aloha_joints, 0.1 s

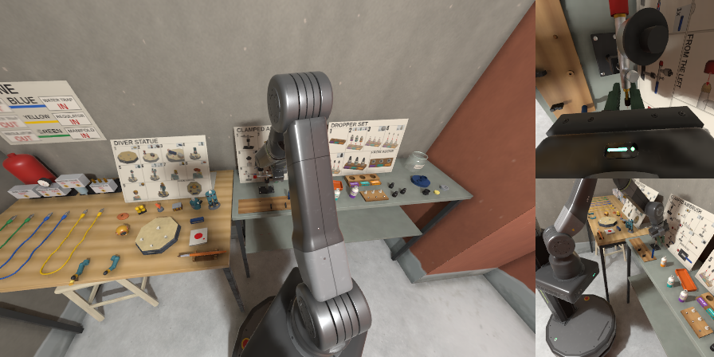R joints -54 44 90 -9 27 109, 459 416 69, 26 23 -94, 69 64 34, 16. Torso joints 433. Base. Head 36 42. Camera -101 52 681, 59 44 -67, 59 -80 0
[-0.946, 0.765, 1.572, -0.163, 0.465, 1.904, 0.14, 0.433, 0.000, 0.000, 0.000, 0.636, 0.738]

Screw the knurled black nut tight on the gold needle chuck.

[-0.939, 0.773, 1.530, -0.145, 0.498, 1.880, 0.13, 0.433, 0.000, 0.000, 0.000, 0.636, 0.737]
